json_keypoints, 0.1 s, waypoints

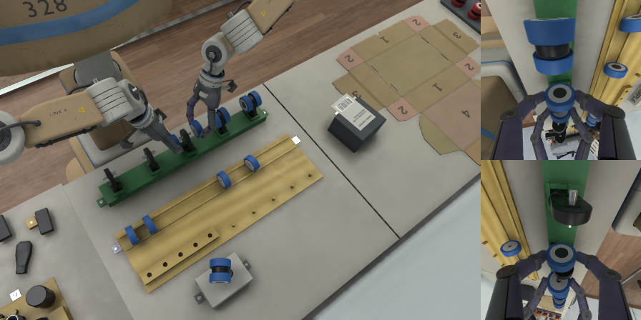R 279 75 74, 16 39 -91, -98 0 -17, 40, tips 0 -28 145, 0 29 146. L 279 150 87, 16 -36 -92, 99 1 17, 40, tips 0 27 145, 0 -29 146. Base. Camera 746 -135 942, -33 34 -88, 58 81 9
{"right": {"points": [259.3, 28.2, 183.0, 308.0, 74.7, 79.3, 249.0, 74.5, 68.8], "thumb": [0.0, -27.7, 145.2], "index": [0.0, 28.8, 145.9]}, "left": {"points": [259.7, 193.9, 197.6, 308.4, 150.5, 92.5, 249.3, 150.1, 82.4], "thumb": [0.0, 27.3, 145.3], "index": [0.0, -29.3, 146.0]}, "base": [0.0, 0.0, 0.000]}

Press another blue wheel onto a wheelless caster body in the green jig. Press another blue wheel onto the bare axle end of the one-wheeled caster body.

{"right": {"points": [253.1, 30.0, 183.3, 295.0, 75.1, 77.8, 250.0, 75.1, 69.9], "thumb": [0.0, 3.7, 131.5], "index": [0.0, -16.4, 122.9]}, "left": {"points": [251.8, 195.3, 185.6, 294.2, 150.4, 80.3, 249.1, 150.2, 72.1], "thumb": [0.0, -3.7, 132.2], "index": [0.0, 16.8, 123.1]}, "base": [0.0, -0.8, 0.000]}
